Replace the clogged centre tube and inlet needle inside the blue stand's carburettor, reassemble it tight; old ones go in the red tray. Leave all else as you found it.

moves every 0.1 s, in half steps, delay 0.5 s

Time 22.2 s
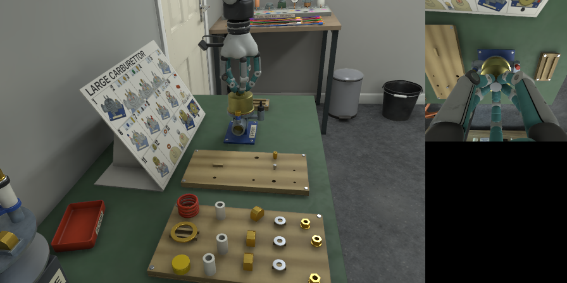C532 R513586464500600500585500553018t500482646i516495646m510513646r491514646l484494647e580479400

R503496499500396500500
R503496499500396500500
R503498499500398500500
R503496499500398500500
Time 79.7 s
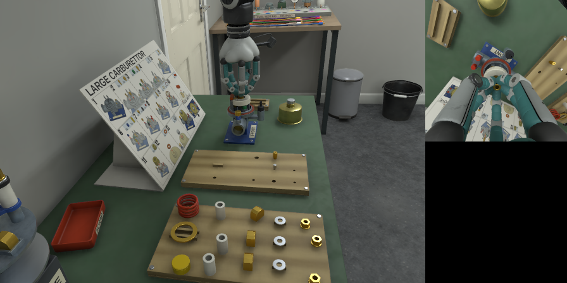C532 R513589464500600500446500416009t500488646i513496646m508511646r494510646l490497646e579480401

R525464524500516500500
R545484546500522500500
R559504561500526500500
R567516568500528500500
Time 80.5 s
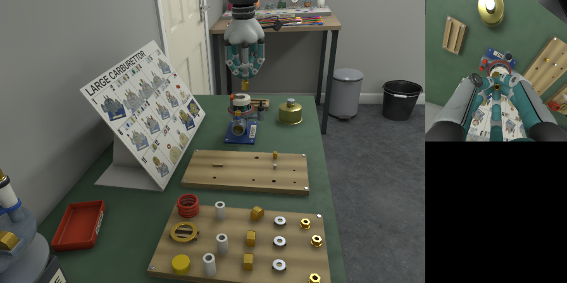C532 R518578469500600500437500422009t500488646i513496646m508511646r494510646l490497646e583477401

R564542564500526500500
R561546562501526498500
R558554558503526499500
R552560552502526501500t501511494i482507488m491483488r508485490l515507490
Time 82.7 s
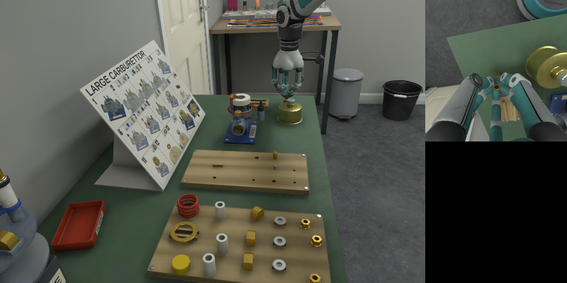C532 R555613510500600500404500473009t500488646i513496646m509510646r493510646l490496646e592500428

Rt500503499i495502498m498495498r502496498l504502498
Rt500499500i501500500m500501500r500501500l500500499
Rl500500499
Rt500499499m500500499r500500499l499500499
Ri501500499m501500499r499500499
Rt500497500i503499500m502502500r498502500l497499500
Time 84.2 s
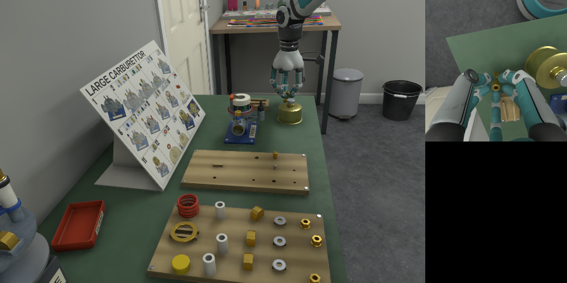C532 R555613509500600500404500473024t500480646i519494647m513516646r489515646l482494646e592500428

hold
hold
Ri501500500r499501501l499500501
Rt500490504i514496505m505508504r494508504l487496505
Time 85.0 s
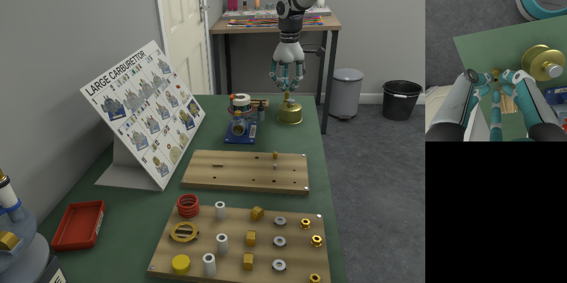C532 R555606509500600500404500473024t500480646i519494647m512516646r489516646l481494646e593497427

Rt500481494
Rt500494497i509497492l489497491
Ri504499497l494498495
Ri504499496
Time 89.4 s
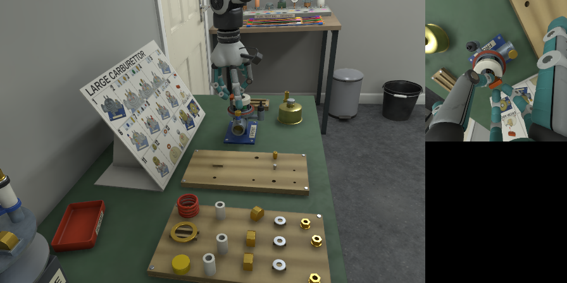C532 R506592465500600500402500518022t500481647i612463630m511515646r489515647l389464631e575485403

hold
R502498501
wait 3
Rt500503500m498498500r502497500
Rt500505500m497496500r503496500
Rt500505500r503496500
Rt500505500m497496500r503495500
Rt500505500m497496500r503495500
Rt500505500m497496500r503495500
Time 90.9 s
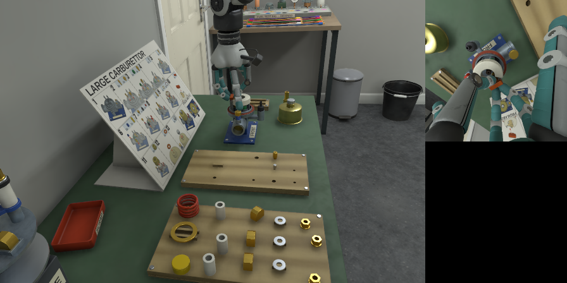C532 R506593465500600500402500518011t500487647i613463629m508511647r492511647l389464631e574486403

R503498499i494502505m491487490r510486489l505502504
Rt500518489i494502505r510485489l504501503
Ri494502505l504501503
Ri494502505l505502504
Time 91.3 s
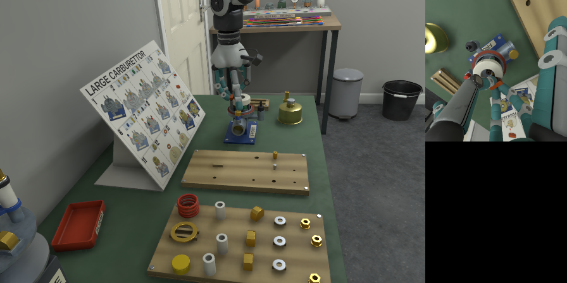C532 R506593465500600500402500518008t500488647i612464630m507510647r493509647l390464632e574486403

hold
Rl501501501
R503496499
R503494499
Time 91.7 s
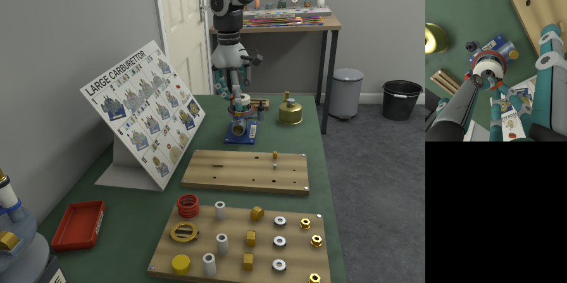C532 R506593465500600500402500518006t500489646i605466636m506509646r494509647l397466638e574486403

R503490499
R503490499
R503490499
R500488500
R500488500
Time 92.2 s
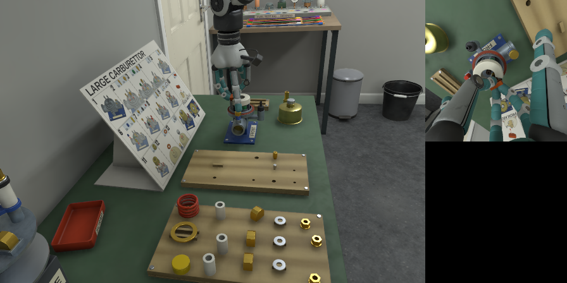C532 R506593465500600500402500518006t500489646i600468640m506509646r494509647l400468640e574486403

R503490499
R503494499
hold
hold
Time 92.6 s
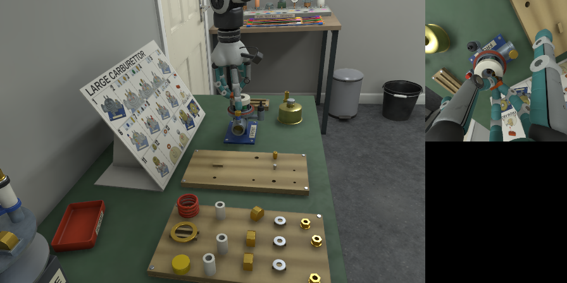C532 R506591465500600500402500518006t500489646i600468640m506509646r494509647l400468640e575485403

R501486498500504500500t500514491m493490493r507487491
R503472490500508500500t500512493m495492495r506489493
R507472462502516501500t500510494m496493496r505491494
R509482431500524500500t500509495m496494496r504492495
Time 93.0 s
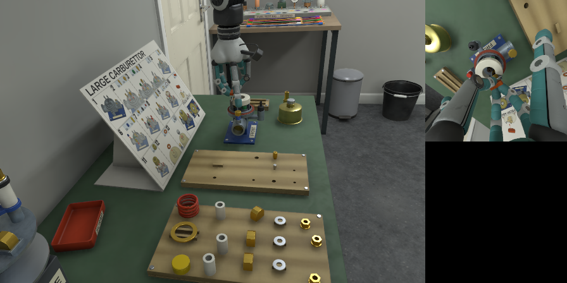C532 R506590465500600500402500518006t500489646i600468640m506509646r494509647l400468640e575484402

R511502408500528500500t500508496m497495497
R513522401500528500500r504493496
R513540401500528500500t500507496
R512552407498528499500m498496497r503494496
R512568418498526499500
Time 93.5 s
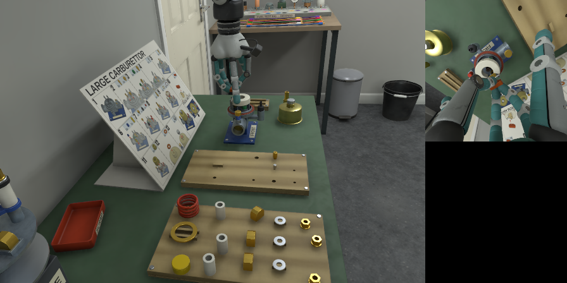C532 R507586461500600500403500525007t500489647i600468640m507509646r494509647l400468640e577481400

R511576432500526500500m498496498
R508580451499524502500i501500499r503494497l499499499
R507576469499520502500t500506497
R504558486500514500500
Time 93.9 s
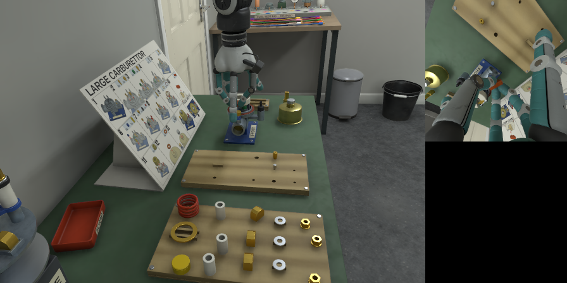C532 R509590440500600501411499545007t500488647i600468640m507510646r493509647l400468640e579473390

R502536497i498500501
R502522501i497501502
R503516502499500502500l497499498
R504508500
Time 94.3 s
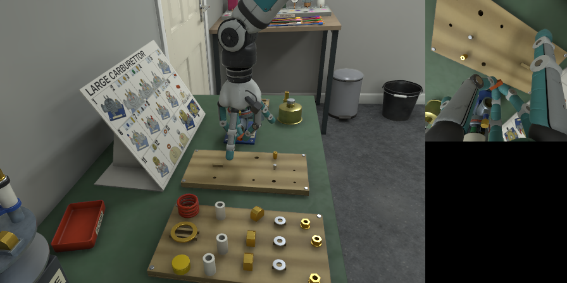C532 R511606425500600500421500561008t500488647i600468640m507510647r493509647l400468640e575475387

hold
hold
R502498501
hold
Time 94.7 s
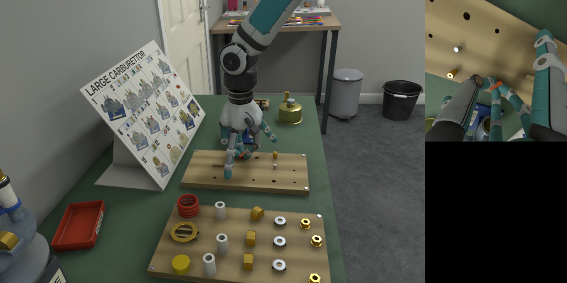C532 R511616423500600501425500566008t500488647i599468640m507510647r493509647l402468641e571479388

hold
hold
Rr502495497
Rt500503499m499498499r501498499
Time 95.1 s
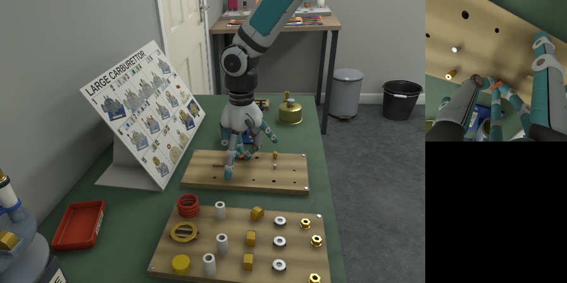C532 R511617423500600500425500566008t500488647i597469641m507510647r493509647l399467639e571479389

Rt500499500m500501500r499500500
hold
Rt500499500m501501500r500501500
Rt500499500r499501500
Rt500498500m502502500r499502500
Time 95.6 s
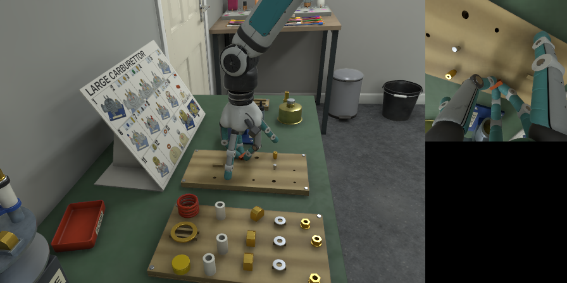C532 R511617423500600500425500566008t500488647i597469641m507510647r493509647l399467639e571479389

Rt500494500i503499498m503504500r496506500l498499498
Rt500490499i509497494m505507500r494509499l494498495
Rt500486499i510497493m506508500r493509500l495498496
Rt500488499i509497493m507509500r493509500l489497491
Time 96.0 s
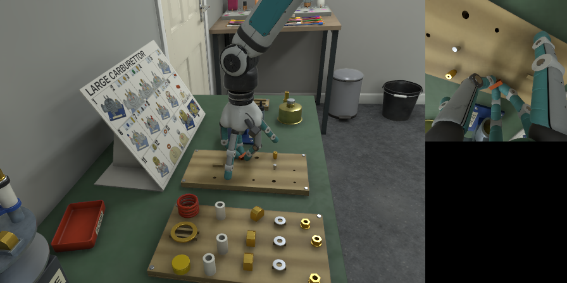C532 R511617423500600500425500566010t500487647i597469641m508511647r493510647l399467639e571479389

Rt500491500i506498495m507510500r494508500
Rt500492500i504498496m507510500r494509500
Rt500491500i504499496m507510500r493509500l497499497
Rt500491500m507509500r493509500
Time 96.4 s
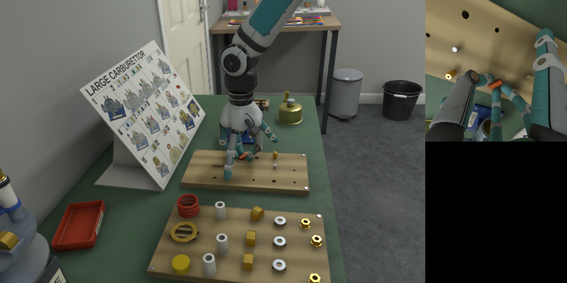C532 R511617423500600500425500566024t500479647i603467638m511516647r489516646l398467638e571479389

Ri504499496m504505500
Rl497499497
hold
hold
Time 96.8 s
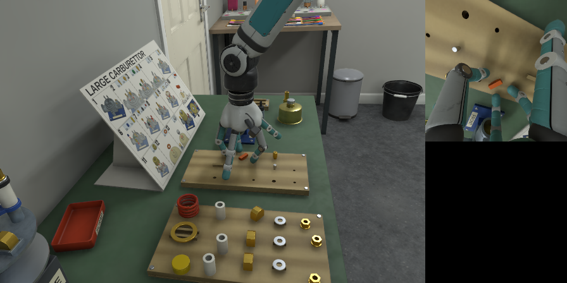C532 R511617423500600500425500566051t500466646i609464632m519527646r481526646l389464631e571479389

R503492499
R503480499l498499498
R503456502500514500500
R504430509500532500500l499499499
R505416526500548500500
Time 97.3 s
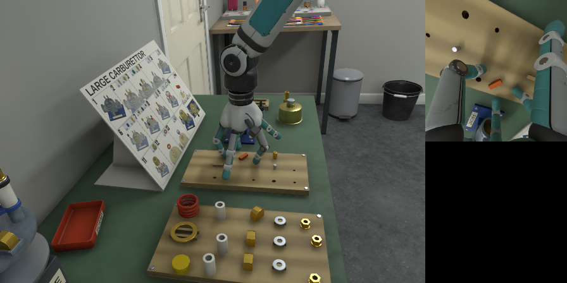C532 R511617423500600500425500566067t500458646i609465633m524533647r475534646l389464631e571479389

R504414547500560500500
R505424566500564500500
R507436579500564500500
R506450587500566500500
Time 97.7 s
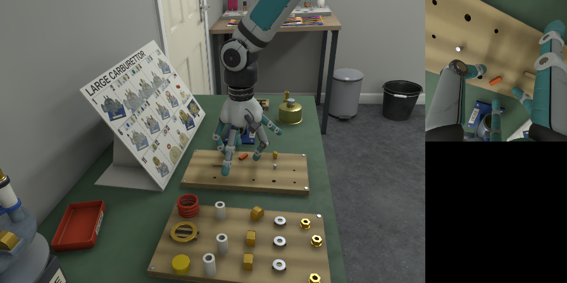C532 R511612424500600500428500569067t500458646i609465632m524533647r475534646l387463629e573477387

R506462595500566500500
R506478595500566500500
R507494590500566500500
R507514567500558500500
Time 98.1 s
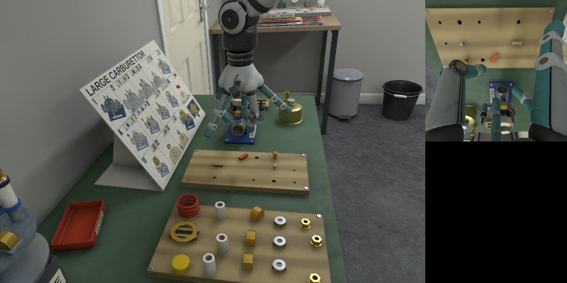C532 R511594433500600500463500593067t500458646i609465632m524533647r475534646l387463629e580472387

R504534540500548500500
R501538517502530501500
R502532504
R503518499
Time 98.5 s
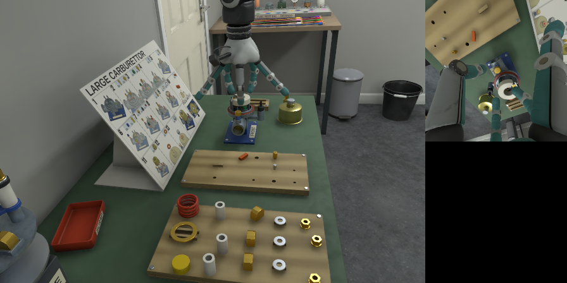C532 R512586453500600500513500599067t500458646i609465632m524533647r475534646l387463629e581475395

hold
hold
hold
Rt500503500m498497500r503497500
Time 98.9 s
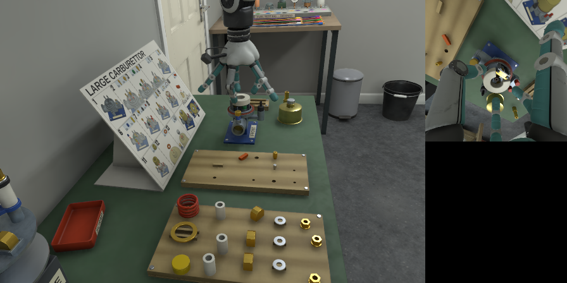C532 R513592464500600499548501588067t500458646i609465632m524533647r475534646l387463629e578481402

Rt500504500m497496500r503496500
Rt500504500m497496500
Rt500504500m497496500r503496500
Rt500504500m497496500r503496500
Rt500504500m497496500r503496500
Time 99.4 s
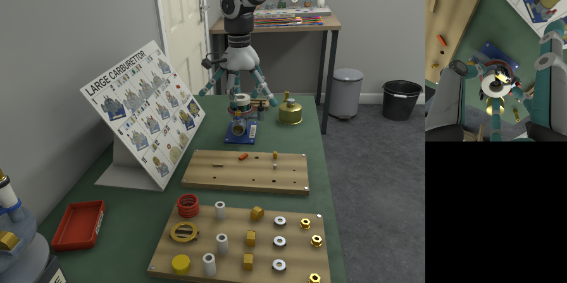C532 R513595464500600500548500588067t500459646i609465632m524533647r475534646l387463629e577482402

Rt500499500m500500499r503496500
Rr503496500
Rt500504499i503499497m498496499r501498499l501501501
Rt500510497i501500499m495493498r502497498l503501503
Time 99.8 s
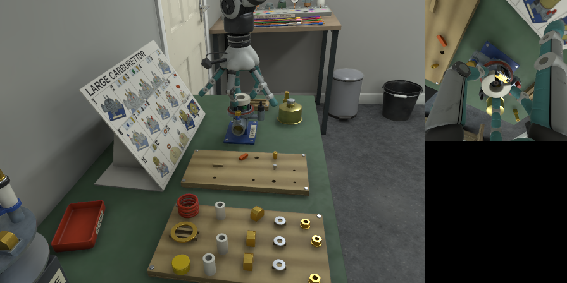C532 R513595464500600500548500588056t500464646i609465632m521529647r479529647l387463629e577482402

Rt500512496i497501502m494491497r504494497l506502505
Ri495501504l506502505
Ri495501504l506502505
Ri497501502l506502505
Ri498501501l506502505
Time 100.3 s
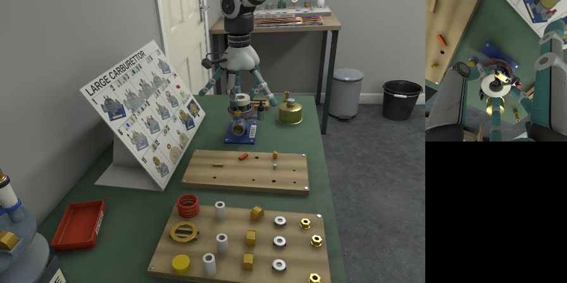C532 R513595464500600500548500588053t500464646i609465632m520528646r481526647l388463630e578482402

Rl506502504
Ri496501502
Ri494502504m495491497
R503496499i494502504l504501502
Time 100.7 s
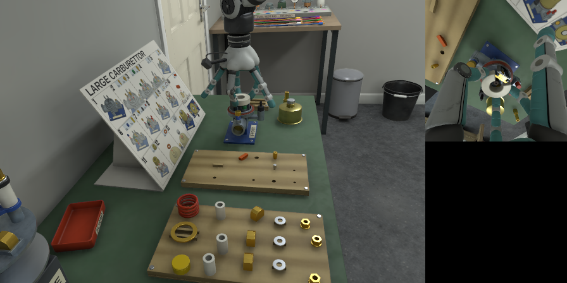C532 R513595464500600500548500588051t500465646i602467639m520528646r481526646l394466636e577482402

R503494499i495502503l505502503
R503492499i498501501l505502503
R501488498l505502502
R501482498i499500500
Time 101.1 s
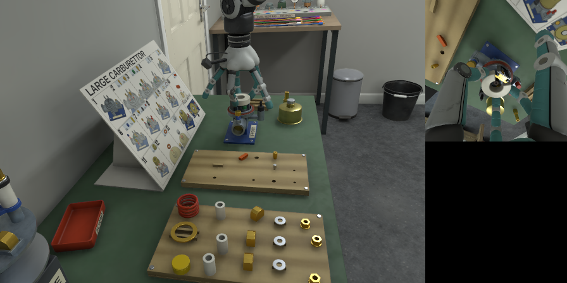C532 R513595464500600500548500588051t500465646i598468640m520528646r481526646l401468640e577482402

R503476499l503501501
R504472498500498500500i498500501l502501501
R520462486500490500500i497501501
R541452471500482500500
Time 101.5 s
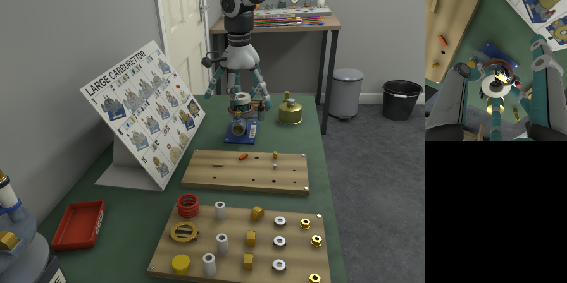C532 R513594464500600500548500588051t500465646i593470644m520528646r481526646l406470643e578482402

R563460456500480500500
R580480448500480500500
R585508448498478499500
R582532453498478499500m496490496
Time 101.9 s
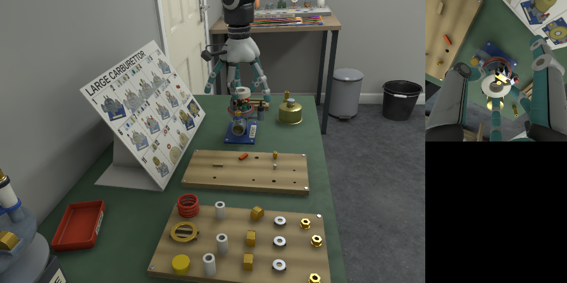C532 R513588463500600500546500589051t500465646i592470644m520528647r481526646l410471645e579480401

R570558465501480498500
R559576475501482498500
R546588486498484499500
R535594496500484500500
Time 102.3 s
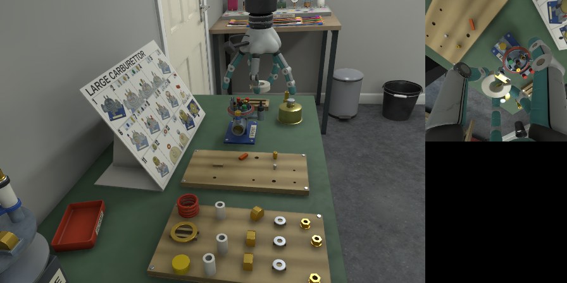C532 R528582453499600500532500595051t500465646i589471645m520528647r481526646l411471645e589469392

R524590503500486500500
R516578505500490500500
R509556505500494500500
R503534502500496500500
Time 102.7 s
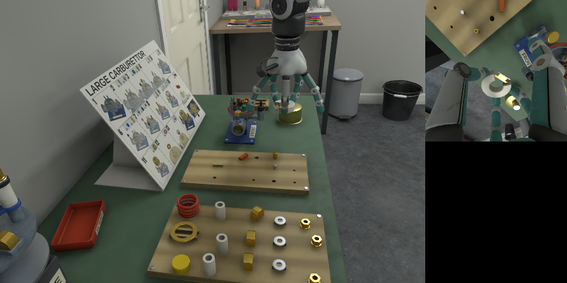C532 R542596446500600500517500599051t500465646i589471645m520527646r481526646l411471645e594466390

R502522501
R503516499
R501508498
R501502498
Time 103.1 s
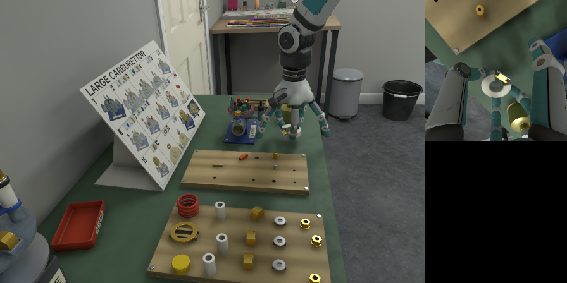C532 R547616447501600500508500600051t500465646i589471645m520527646r481526646l411471645e589472398

hold
hold
Rt500506498m497494498r502496498
R503502499t500501500m499498500r500499500
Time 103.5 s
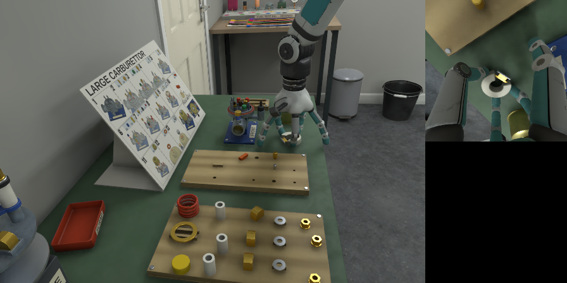C532 R547621447501600500507500600051t500465646i589471645m520527646r481526646l411471645e586476402

Rt500499500m500501500r500501500
R501500498r500501500
R501498498t500499500m501501500r499501500
R503494499r499501500
R503482499t500496500m503503500r498503500
R500472500t500495500i510497495m503504500r496506500l490497495
R500466500i513496492r496505500l487495492
R503468499t500499500i513496492l487495492
R503480499i513496491l488496491
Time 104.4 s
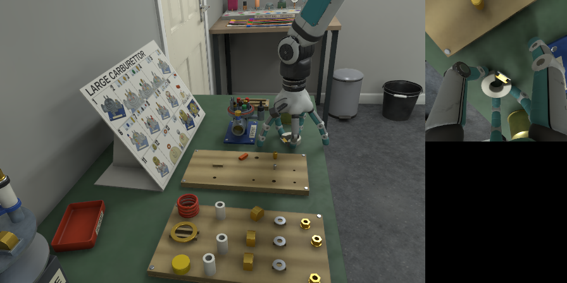C532 R547621447501600500507500600055t500463647i589471645m521529646r480527646l411471645e586476402

Rl490497493
Ri508497494l492498494
Ri505498496l495498496
R501496498t500502500i503499497m499499500r501499500
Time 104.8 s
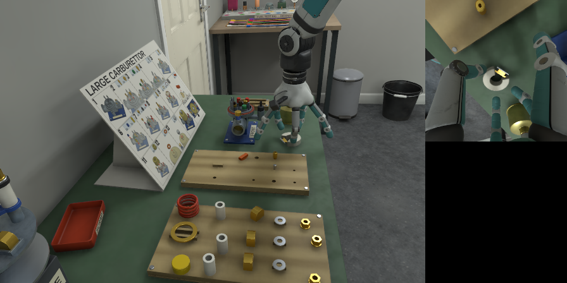C532 R547615447500600500507500600065t500458647i598468640m524532647r477532646l401468640e588473399

R501484498502504501500t500505500m497496500r503496500
R498468496502508501500t500508500m495493500r505493500l499500499
R492440493500514500500t500510500m494491500r506491500
R487416495500520500500t500511500m493491500r507491500
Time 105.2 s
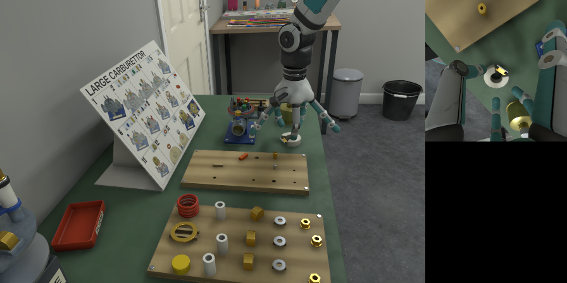C532 R547613447501600500507500600066t500459647i611464631m524533647r476533646l389464631e589472398

R476404502500526500500t500511500m493491500r507491500
R463404508500532500500t500511500m493491500r507491500
R444416520500536500500t500511500m493491500r507490500
R430434535497536501500t500503499m498497499r502497499
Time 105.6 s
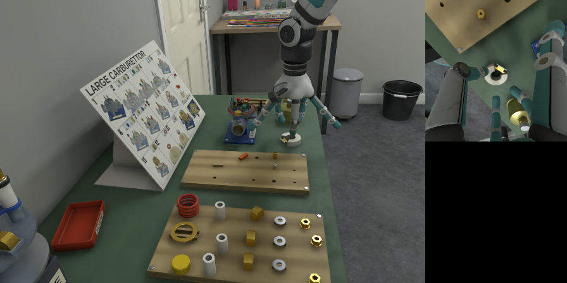C532 R546608447500600500511500599054t500465647i609465633m521528647r479528647l388463630e591470396

R421466546497538501500t500501500m499499500r501499500
R414496554500540500500t500502500m498498500r502498500
R419526554502540501500t500504499m498497499r502497499
R432548548502540501500t500501500m499498500r501498500
